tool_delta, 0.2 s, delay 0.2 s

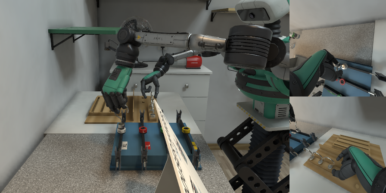R 33 347 1117, 9 82 -57, -99 0 -16, 20, tips 15 22 124, 15 71 125, 7 44 74, -10 40 66, -21 39 60. L -73 270 731, 25 94 24, 65 -35 67, 5, tips 16 -32 124, 16 -60 125, 6 -44 74, -10 -40 65, -22 -39 59. Base. Camera 421, 1 30 95, 100 -2 0

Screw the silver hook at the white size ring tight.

R500500500500500500499t500501500i500500500m500500500r500501500l500500500 L502501501501460607508t499505501i499494501m500500500r500500500l500500500 B500500500
